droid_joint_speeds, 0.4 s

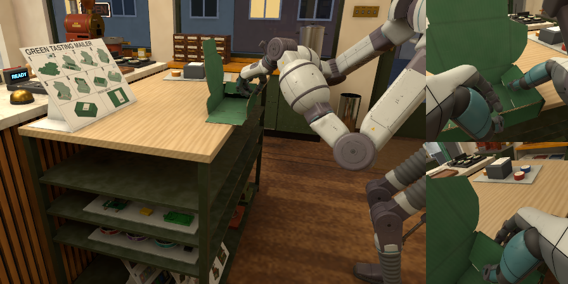R joints 66 36 -50 117 11 -91 130, 763 -105 909, 52 45 -73, 50 -85 -18, 41, tips 30 27 153, 30 90 154, 6 85 153. L joints 52 17 -27 120 26 -88 52, 681 -11 926, 0 -47 -88, -100 -3 2, 11, tips 22 -44 150, 30 -70 151, 6 -80 152. Torso joints 446. Base. Camera 469 1294 1240, 26 -88 -39, -96 -29 1

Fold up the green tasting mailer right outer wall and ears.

[0.00, 0.00, 0.00, 0.00, 0.00, 0.00, 0.00, 0.78, 0.000, 0.000, 0.000, 0.000, 0.000, 0.000, 0.000, 0.000, 0.000, -0.02, -0.09, -0.08, -0.04, -0.10, 0.08, 0.03, 0.75, -0.005, 0.046, 0.014, 0.000, -0.027, 0.007, 0.000, -0.002, 0.005, 0.000, 0.000, 0.000, 0.000]
